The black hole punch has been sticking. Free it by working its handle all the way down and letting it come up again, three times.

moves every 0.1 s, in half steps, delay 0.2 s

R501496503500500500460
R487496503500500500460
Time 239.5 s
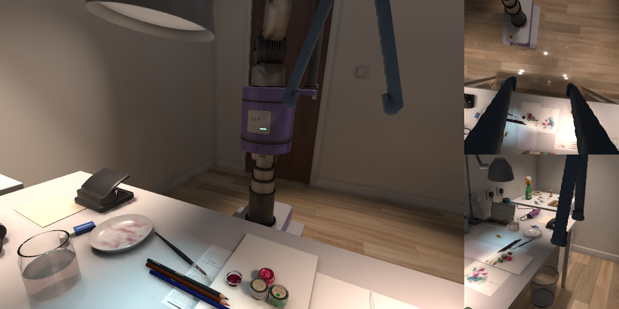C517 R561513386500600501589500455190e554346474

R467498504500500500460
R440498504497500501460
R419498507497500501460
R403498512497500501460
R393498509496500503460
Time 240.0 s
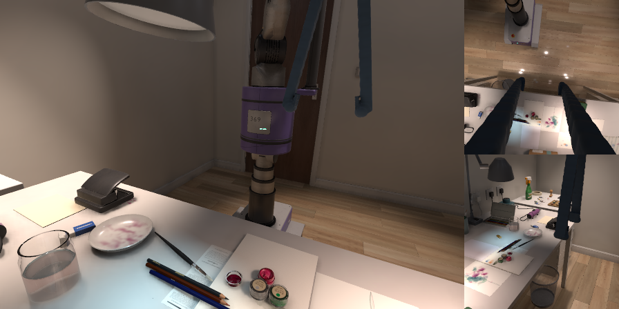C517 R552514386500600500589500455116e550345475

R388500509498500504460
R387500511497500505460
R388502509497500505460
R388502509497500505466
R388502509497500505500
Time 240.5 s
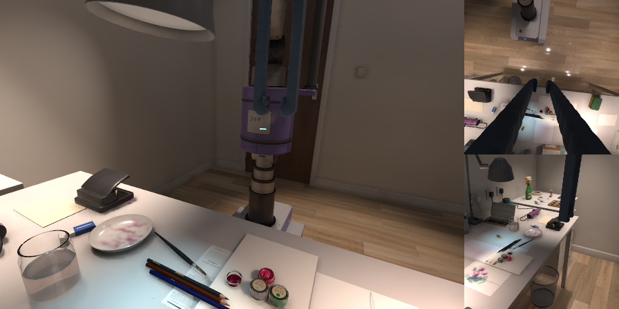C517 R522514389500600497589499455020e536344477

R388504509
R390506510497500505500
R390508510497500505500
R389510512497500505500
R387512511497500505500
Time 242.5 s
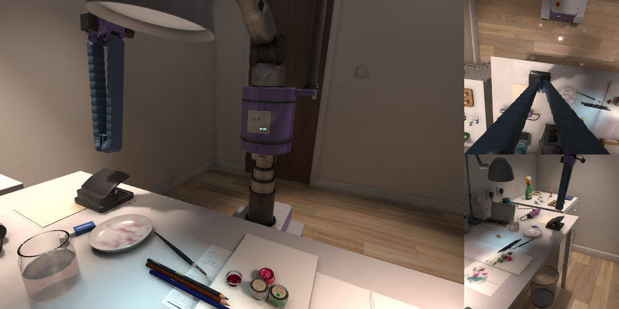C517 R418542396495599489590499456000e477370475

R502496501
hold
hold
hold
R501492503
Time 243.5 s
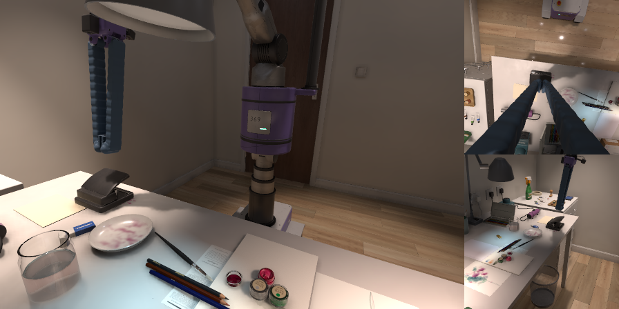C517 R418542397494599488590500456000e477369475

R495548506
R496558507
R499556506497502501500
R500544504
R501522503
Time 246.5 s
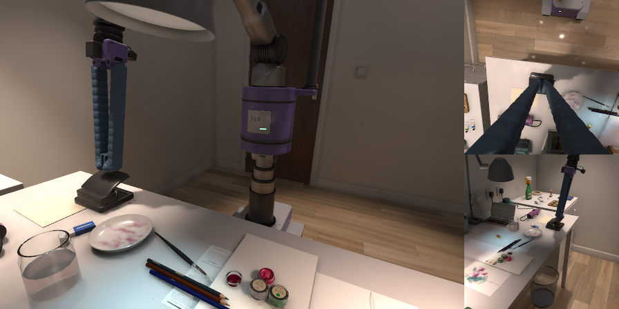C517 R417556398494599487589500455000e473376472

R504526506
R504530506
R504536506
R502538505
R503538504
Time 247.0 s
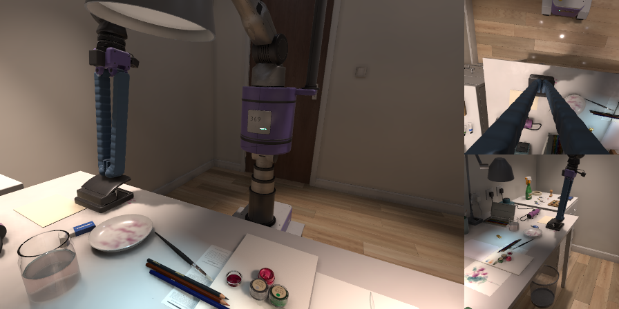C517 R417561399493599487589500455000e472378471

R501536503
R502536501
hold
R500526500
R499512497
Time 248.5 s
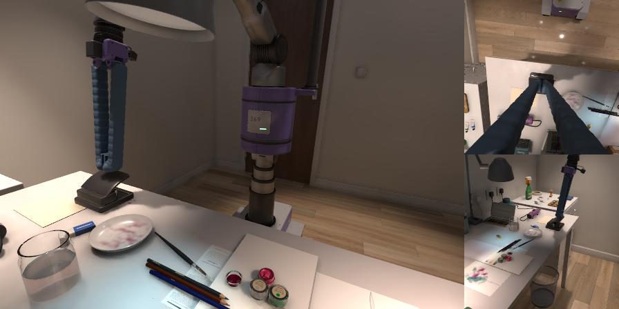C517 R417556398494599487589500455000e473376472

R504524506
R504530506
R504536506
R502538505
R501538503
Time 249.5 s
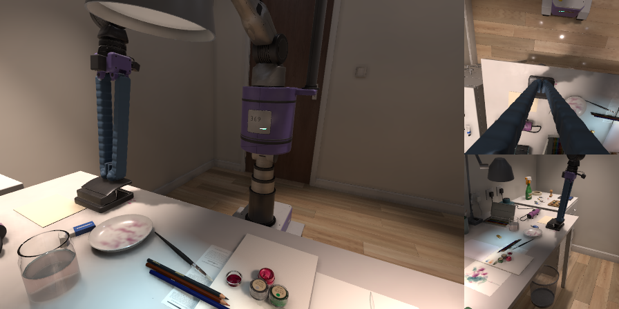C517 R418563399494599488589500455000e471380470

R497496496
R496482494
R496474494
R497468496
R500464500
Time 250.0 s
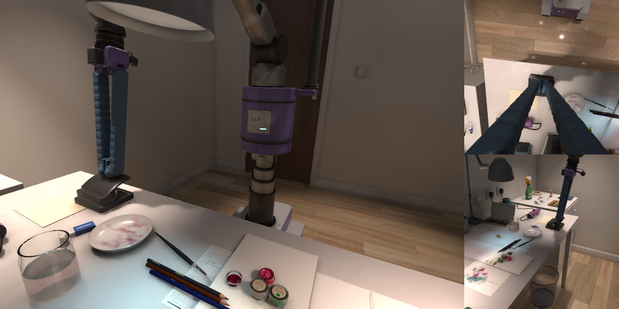C517 R417559398494599488589500455000e472378471

R500460500
R500472500
hold
hold
R501496503
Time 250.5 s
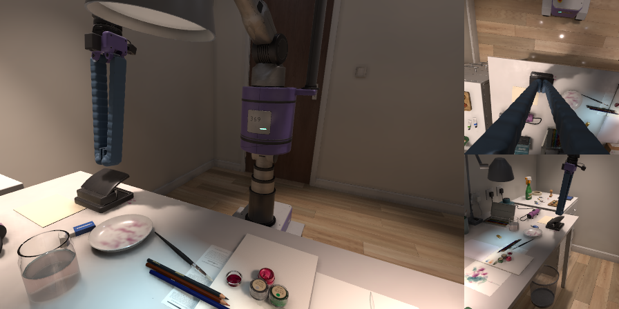C517 R417551398494599487589500455000e474374473

hold
hold
R502478501500500500540
R503456504500500500540
R507430512500500500540
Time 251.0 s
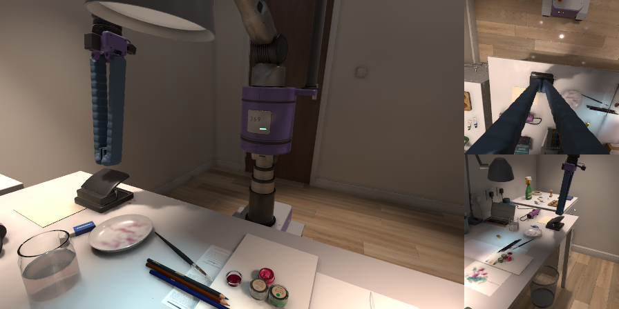C517 R417551398494599487589500455000e474374473

R510416521500500500540
R515408532500500500540
R524410546501500498540
R526422551501500498540
R524438550503500499540
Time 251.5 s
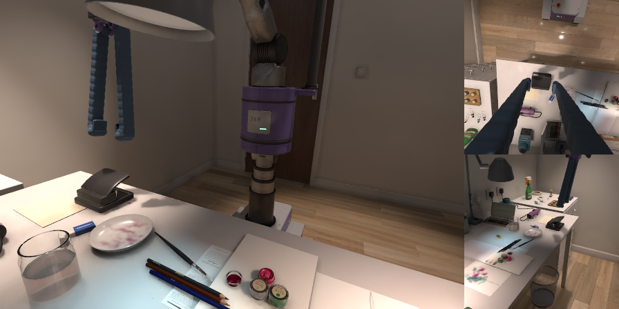C517 R419532403493599486589500455089e480362481

R521456539503500499540
R514470529503500499540
R507484517504500497536
hold
R502498501501498498500
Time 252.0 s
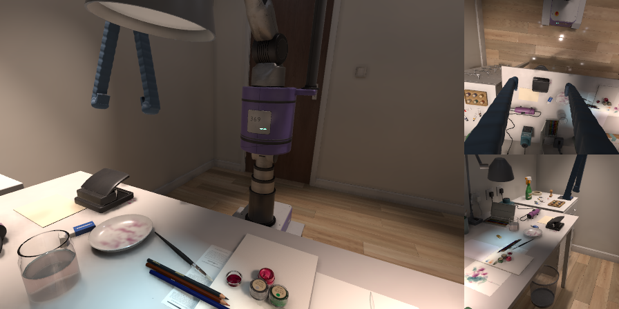C517 R424519413493599486589500455184e487349492

hold
hold
hold
hold
hold
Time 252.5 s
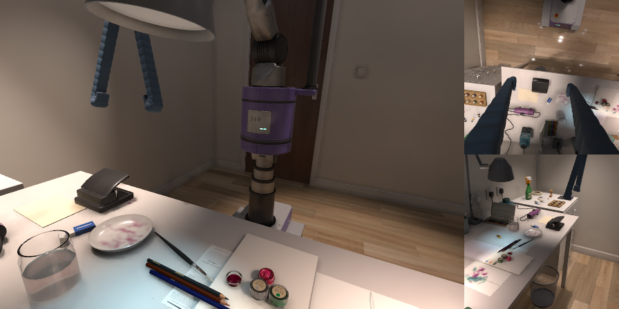C517 R425519413494599487590500455190e487349493

hold
hold
hold
hold
hold
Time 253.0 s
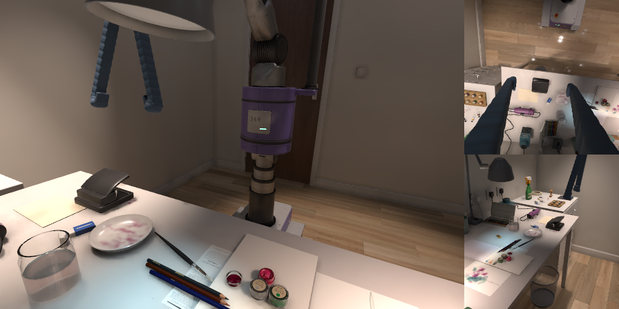C517 R425519413494599487590500455190e487349493

hold
hold
hold
hold
hold
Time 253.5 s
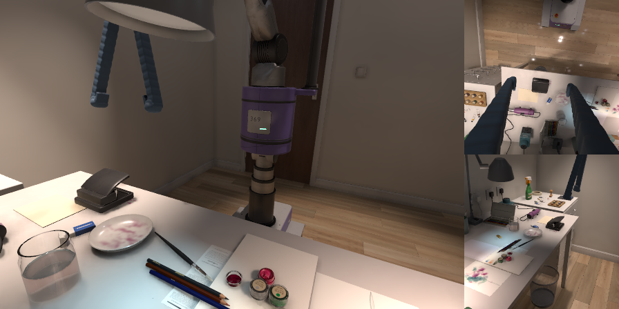C517 R425519413494599487590500455190e487349493

done
